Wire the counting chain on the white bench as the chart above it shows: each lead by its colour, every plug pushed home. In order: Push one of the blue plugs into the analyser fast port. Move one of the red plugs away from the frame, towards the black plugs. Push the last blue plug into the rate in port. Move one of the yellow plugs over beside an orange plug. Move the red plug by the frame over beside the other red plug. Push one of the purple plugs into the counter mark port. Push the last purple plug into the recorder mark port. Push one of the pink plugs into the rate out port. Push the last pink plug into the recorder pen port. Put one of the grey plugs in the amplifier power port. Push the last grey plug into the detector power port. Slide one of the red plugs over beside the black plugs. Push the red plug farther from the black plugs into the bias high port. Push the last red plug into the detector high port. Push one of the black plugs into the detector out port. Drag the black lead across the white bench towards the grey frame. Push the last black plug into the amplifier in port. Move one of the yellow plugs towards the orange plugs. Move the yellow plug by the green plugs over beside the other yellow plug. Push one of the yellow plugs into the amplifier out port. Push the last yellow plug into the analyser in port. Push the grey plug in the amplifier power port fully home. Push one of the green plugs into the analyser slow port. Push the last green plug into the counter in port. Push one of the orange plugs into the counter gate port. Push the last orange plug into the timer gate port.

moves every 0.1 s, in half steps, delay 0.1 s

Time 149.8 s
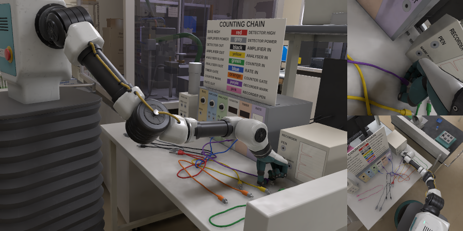C515 R582614472507599489581500558007t517527606i519556607m507543574r490541566l478539559e484553440

Ri500496501
Ri500498500
Rt501507498i501496497m500500499r500500499l501500499
Rt501513495i502491494m500500497r500500497l501500497
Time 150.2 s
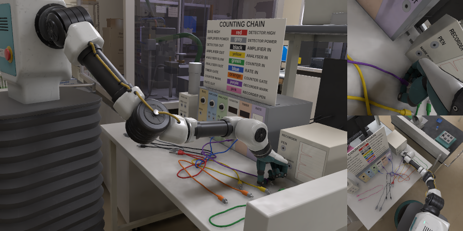C515 R582614472507599489581500558006t517527606i519553607m507543574r490541566l478539559e484553440

Rt502517493i503488492
Rt501514493i503487492m500500497r500500497
Rt500512493m500500497r500500497l501500498
Rm500500497l501501498
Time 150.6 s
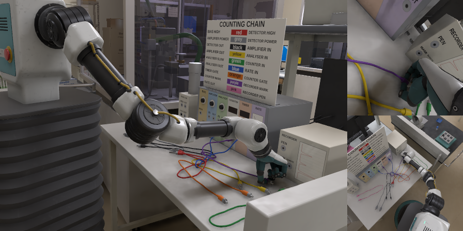C515 R582614472507599489581500559001t518533606i519555607m507543571r490541562l479539556e484553439

Rm500500497r500500497l500501498
Rm500500497l500500498
Rm500500497r500501497l500500498
hold
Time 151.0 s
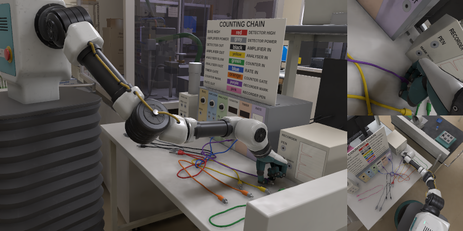C515 R582614472507599490581500559001t518533606i519555608m507543567r490540559l479540553e484553439

Rm500500497r500501498l500501498
R498500501
R498494501
R498488501i503485490m500502499r499501499l500501499
R493478498499494498500t500508494i503487491
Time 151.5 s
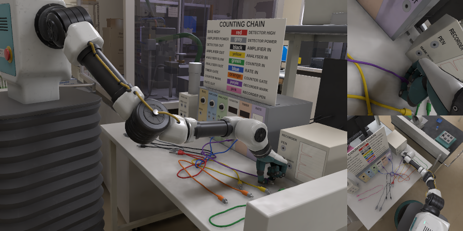C515 R582614472507599489581500559001t518533606i519555608m507543563r490541557l479541551e484553439

R484470494499486498500t499503497i502490494r500501499
R470470490499472496500t499500498i501492495r500501499
R457472489499460496500t499501498i502491495
R445476489499450496500
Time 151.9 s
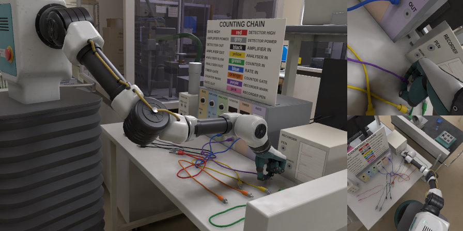C515 R579610471510599490575500566003t518533606i519556608m507545563r490543556l478542551e483550432

R435480490498442494500t500505497i502490494
R431486491498438494500t500507496i502489493
R429490493499438496500t500508495i502487492
R432494495499440496500t500509494i503486490
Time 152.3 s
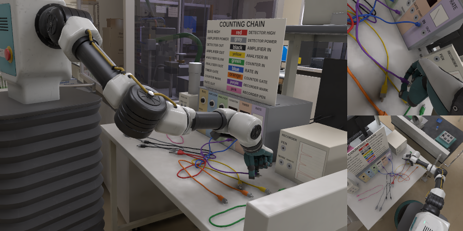C515 R568607469517598493545499589003t518532607i519555608m507545563r490543556l478542551e481538415

R434498496499442496500t500510493i503484489
R435502498499442496500i503484489
R435502500499442496500
R449504502499446496500i503485490
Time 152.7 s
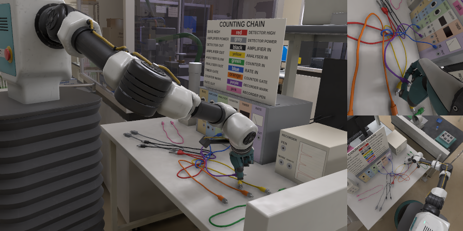C515 R555607468522598500505499600002t518533606i519555608m507545563r490543556l478542551e484523408

R469502507501452496500
R498502515501464496500
R528502525501476496500t500505496i503488492
R552506537t500500498i502492495m500500499
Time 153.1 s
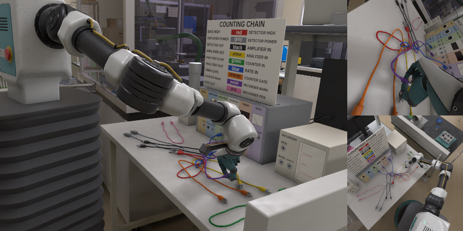C515 R549608470525597507472500596002t518533606i519556608m507545563r490543556l478542551e484525409

R566510548t499500498i502491494
R565512552t499503498i502490494
R558512550t500506497i502489494m500500501
R545512541498500501500t500508496i502488493
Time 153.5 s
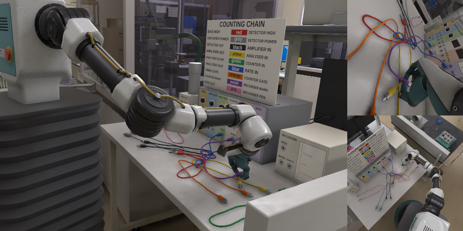C515 R561611478525597509468499595003t518531606i519555607m507545562r490543556l478542551e486544428

R532510530t500509495i503486491
R518506520498500501500t500510493i503485489
R507502510t500505496i501488492m500500499
R501500504t500501498i501491495
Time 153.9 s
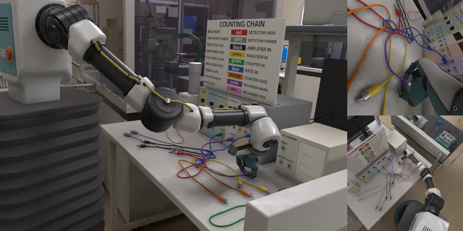C515 R569614485523597509467499594002t517533607i519555608m507545563r490543556l478542551e492546445

R498498501
Ri501491494
Rt500504497i502490494m500500501
hold
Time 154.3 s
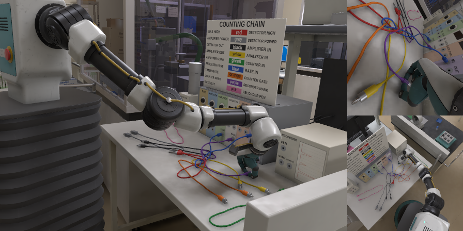C515 R569614485523597508467500595003t518532606i519555608m507545562r490543556l478542551e493546447

Rt500502498i502492495
Rt500502497i502491494
Rt499503498i501492495
Rt500501500i500498499
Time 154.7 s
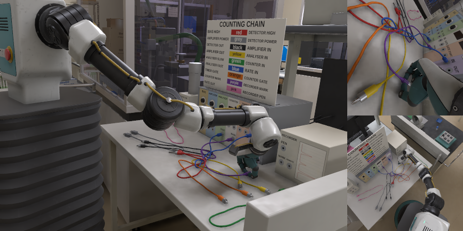C515 R569614485524597508467500595003t518532606i520555607m507545563r490543556l478542551e493546447

R496496501501500502500t500499500i500501500
Rt500497501i500503500
R496496501t500495501i499505500
Rt499491500i498514500m500499505r500498504l500498504
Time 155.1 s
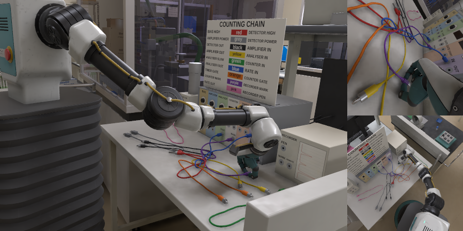C515 R569614485523597508468499595006t518530607i519557608m507545563r490543556l478542551e493546447

Rt499490500i498512500m500499506r500499504l500499503
Rt499492500i499507500m500500506r500498507l501498506
Rt500501500m499500506l501499503
Rt500505499m499499505r500500504l500500502
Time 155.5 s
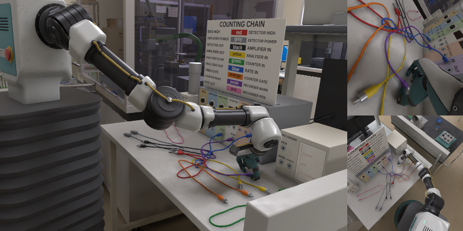C515 R569614485522597508467499595022t517520607i517570608m507544569r490541560l478540554e493546447

R496494499t500502499i500499499m500499504r500500503l500500503
Rt500506498i501492498m500499500r500500501l500500502
Rt501510497i502488496m500500497r500500497l501500499
Rt501510497r500500497
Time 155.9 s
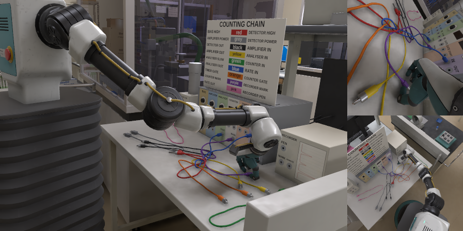C515 R569614485523597508467499595016t517524606i517567607m506543574r490541565l478539558e493546447

Rt500498501i499506502m500500502r500500502l500500502
Rm500500502r500499503l500499503
Rt500493503i499509503m500500502r500500502
Rt500497501i500503501m500500501r500500501
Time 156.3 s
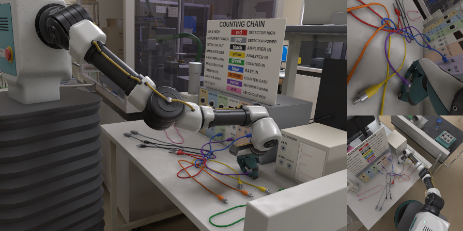C515 R569614485523597508467499595011t517528605i517566607m506543573r490540565l478539559e493546447

hold
hold
hold
R498492499
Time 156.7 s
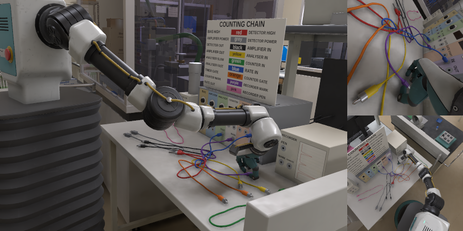C515 R569614485523597508467499595016t517525606i517569608m506543574r490540566l479539559e493546447

R498484499
R496472499
R496462499498502501500
R489456497493506504500
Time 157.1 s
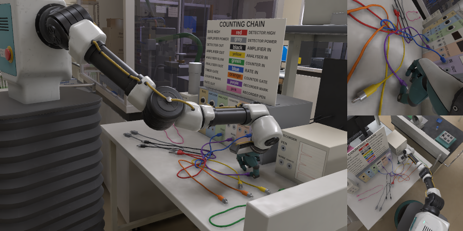C515 R569612485523597508468499595016t517525606i517569608m506543574r490540566l479539559e493546445

R481452493488512508500
R471460492482520511500
R464468492477528515500
R458478493475536515500
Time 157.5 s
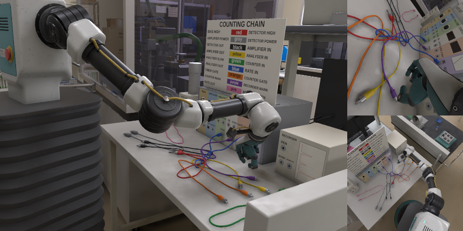C515 R566603484518598499475506597016t517525606i517569608m506543574r490540566l479539559e491545438

R458484493473540516500
R462488497475546514500
R468488499476550511500
R477490498479552506500
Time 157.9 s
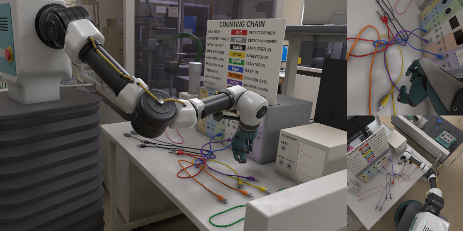C515 R558600481504598478501522598016t517525606i517569608m506543574r490540566l479539559e487546433

R484490501480554504500
R490494501482558503500
R494494502486558502500
R498496501487558500500
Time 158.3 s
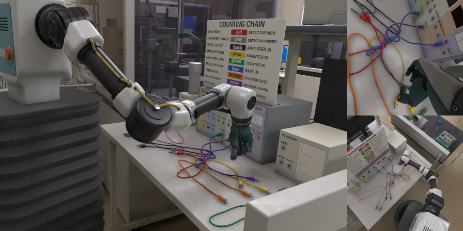C515 R554599481490593466535535587016t517525606i517569608m506543574r490540566l479539559e484550434

R501498502489558497500
R501500504491560496500
R499500504492560494500
R499500504494558493500
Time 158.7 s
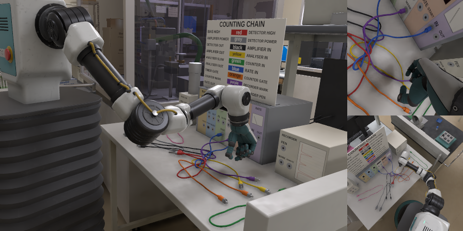C515 R554599481476591466567541562016t517525606i517569608m506543574r490540566l479539559e483554439

R497500505496558493500
R500500506497558490500
R500502506499558488500
R502500508502558485500
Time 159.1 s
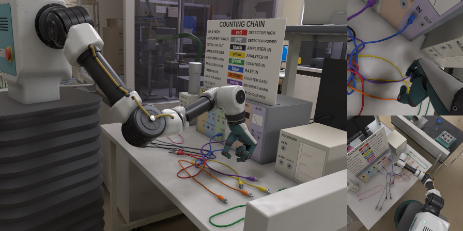C515 R553600482468592475588538528016t517525606i517569608m506543574r490540566l479539559e480558444

R504500507503556482500
R507500508505556480500
R509502508506556477500
R511502509510554476500
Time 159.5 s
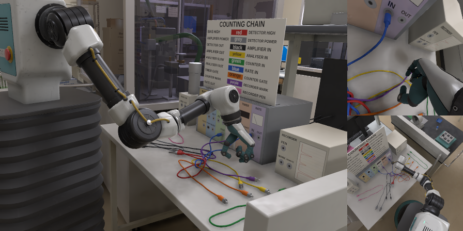C515 R555601484472595489596527491016t517525606i517569608m506543574r490540566l479539559e477561448

R510502507512554476500
R510502507511552474500
R510504507511552474500
R510504505513552471500
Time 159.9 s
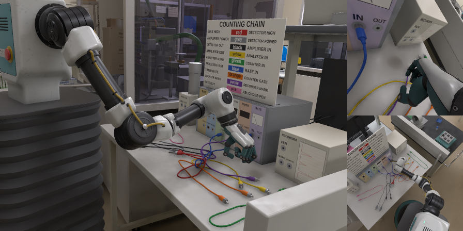C515 R558602486488599504589513457016t517525606i517569608m506543574r490540566l479539559e474564452

R509502504514550469500
R504504501514548469500
R502504499516548468500
R498504499518546468500
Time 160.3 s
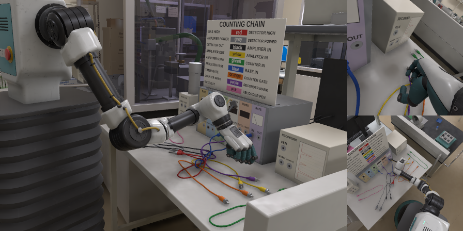C515 R561603487512598514570502429016t517525606i517569608m506543574r490540566l479539559e470568456

R495504497517546466500
R493502498516540468500
R493500498515534473500
R493498498511524480500
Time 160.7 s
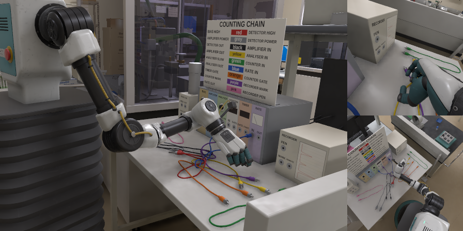C515 R562604487538591517544498410016t517525606i517569608m506543574r490540566l479539559e464571458

R493500498508514485500
R496498499504506493500
hold
hold
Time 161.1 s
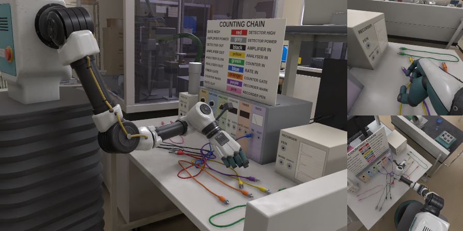C515 R561604486550585517533500406016t517525606i517569608m506543574r490540566l479539559e461572459

hold
hold
hold
R500498500
hold
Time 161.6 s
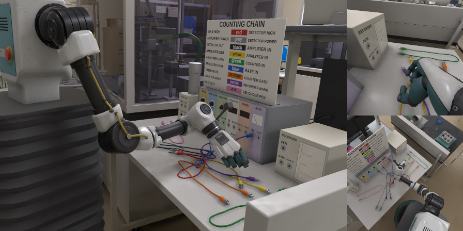C515 R562604486550585517533500406016t517525606i517569608m506543574r490540566l479539559e462572459

hold
hold
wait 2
R503498495500512500500
R507500488500524500500
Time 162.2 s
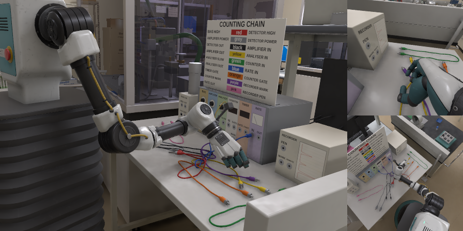C515 R562604486550585517533500406016t517525606i517569608m506543574r490540566l479539559e462572459

R513502480500538500500
R517506472500550500500
R520506469500556500500
R518506470500554500500
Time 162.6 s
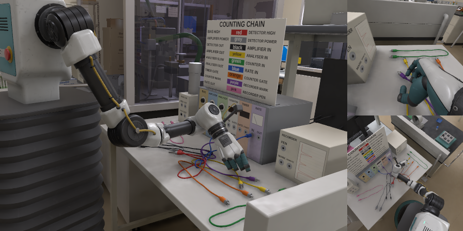C515 R565606481553585502504500400016t517525606i517569608m506543574r490540566l479539559e467569465

R517510472500550500500
R514516475499542498500
R506524486500526500500
R500530494500512500500
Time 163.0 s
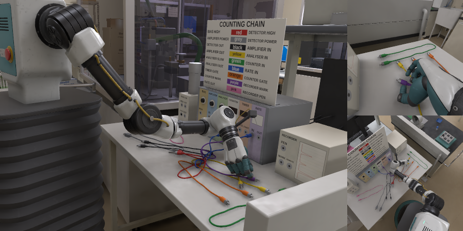C515 R569609475551584485472500404016t517525606i517569608m506543574r490540566l479539559e477562475

R498526499
R496518499t500505500i500495500
hold
Ri500495500
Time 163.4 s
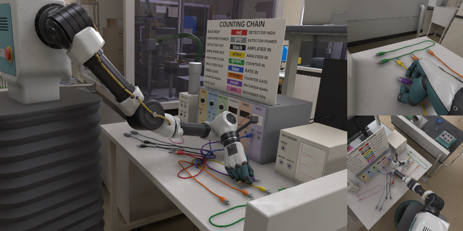C515 R569614474551585483469500405013t517527606i517567608m506543574r490540565l479539559e479560479

R498506501i500495500
Ri501494500
Rt501502500i501494500
Rt501503500i501494500
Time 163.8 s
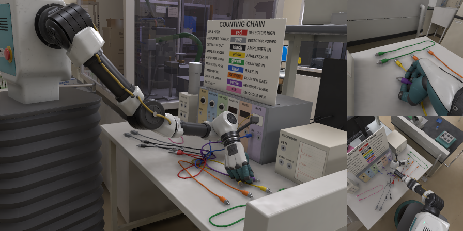C515 R569614474550585484469500405006t517530606i518561608m506543574r490540565l479539559e480560479

Rt500504500i500494500
Ri500496499
Rt500505497i501493496m500501499l500501499
Rt501512494i503487492m500500497r500501498l501501498
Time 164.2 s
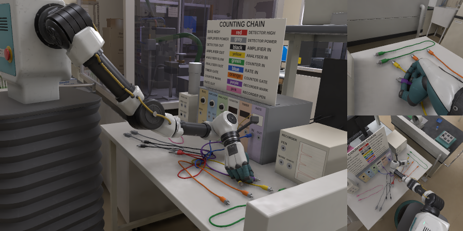C515 R569614474550585484469500405002t518533607i518557609m506543574r490540565l479539559e480560479

Rt502517491i504483489m500500497r500500497l501501497
Rt502517491m500500497r500500497
Rm500500497r500500497l500500498
Ri504483489m500500497l500500498
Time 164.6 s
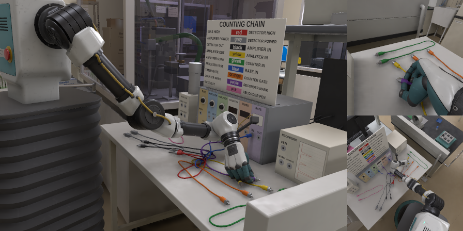C515 R569614474550585484469500405001t518533607i518556609m506543570r490540562l479540556e480560479

R497504503m500500497r500500497l500500498
hold
Rt502517490m500500497r500501497l500501498
hold
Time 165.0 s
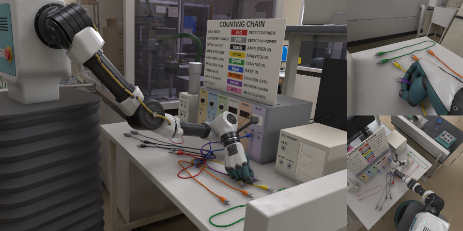C515 R569614474550585484469500405001t518534607i518556609m506543567r490541560l479540554e479560479

hold
Rm500501498r500501497l500501498
hold
hold
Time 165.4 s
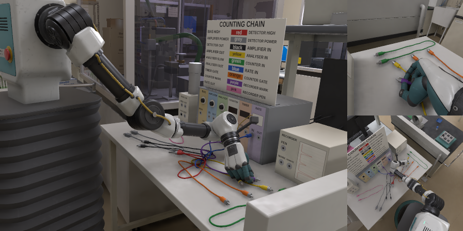C515 R569614474551585484469500405001t518534606i519556609m506544564r490542558l478541552e479560479

R501492504
R507482508
R517482514
R520490519
